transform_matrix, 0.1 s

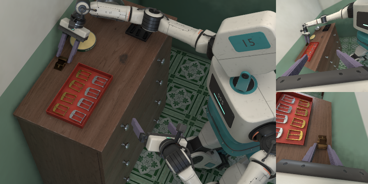R 651 -524 872, 48 26 -84, 68 -72 16, 48. L 435 45 1086, 1 -85 -53, -91 21 -35, 128. Camera 744 803 2495, -18 -53 -83, -95 31 1
right matrix: 0.558 0.680 0.477 0.651 0.647 -0.715 0.263 -0.524 0.519 0.162 -0.839 0.872; gripper: 0.048
left matrix: -0.407 -0.913 0.007 0.435 -0.486 0.210 -0.848 0.045 0.773 -0.349 -0.530 1.086; gripper: 0.128

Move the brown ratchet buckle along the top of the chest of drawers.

right matrix: 0.558 0.679 0.477 0.653 0.646 -0.716 0.263 -0.524 0.520 0.162 -0.839 0.870; gripper: 0.008
left matrix: -0.406 -0.914 0.007 0.436 -0.487 0.210 -0.848 0.045 0.774 -0.348 -0.530 1.086
